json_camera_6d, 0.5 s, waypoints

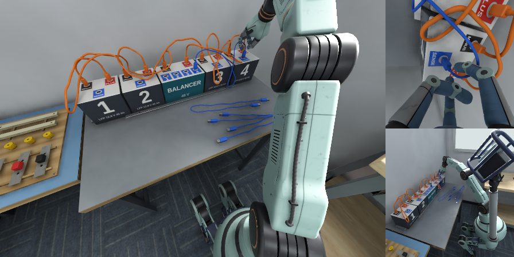R 262 -392 629, -7 20 98, -15 -97 18, 29, tips 0 28 102, 16 9 146, -18 10 146. Base. Camera 448, 0 -59 -81
{"arm": {"position": [0.262, -0.392, 0.629], "rotation": [-0.987, 0.130, -0.095, -0.146, -0.972, 0.185], "gripper": 0.029, "thumb": [0.000, 0.028, 0.102], "index": [0.016, 0.009, 0.146], "middle": [-0.018, 0.010, 0.146]}, "base": [0.000, 0.000, 0.000]}

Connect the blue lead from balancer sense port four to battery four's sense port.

{"arm": {"position": [0.285, -0.366, 0.600], "rotation": [-0.984, 0.153, -0.093, -0.169, -0.966, 0.194], "gripper": 0.030, "thumb": [0.000, 0.028, 0.102], "index": [0.018, 0.010, 0.147], "middle": [-0.018, 0.010, 0.146]}, "base": [0.000, 0.000, 0.000]}
